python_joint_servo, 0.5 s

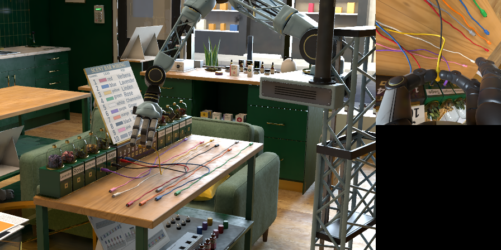R joints -5 60 36 105 -22 20 -83, 551 448 994, -15 37 -92, -60 71 38, 3, tips 0 -15 158, 30 95 176, 0 11 160, -30 96 176. Torso joints 752. Base. Camera -1014 1937 1569, 65 -73 -22, -74 -67 2
arm.servo_j([-0.096, 1.053, 0.629, 1.840, -0.387, 0.349, -1.446])
arm.gripper.move(0.003)
arm.move_thumb(0.000, -0.015, 0.158)
arm.move_index(0.030, 0.095, 0.176)
arm.move_middle(0.000, 0.011, 0.160)
arm.move_ring(-0.030, 0.096, 0.176)
torso.move(0.752)
base.move(0.000, 0.000, 0.000)

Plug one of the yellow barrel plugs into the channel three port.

arm.servo_j([0.052, 1.176, 0.640, 1.811, -0.303, 0.215, -1.384])
arm.gripper.move(0.000)
arm.move_thumb(0.000, 0.001, 0.148)
arm.move_middle(0.000, -0.014, 0.142)
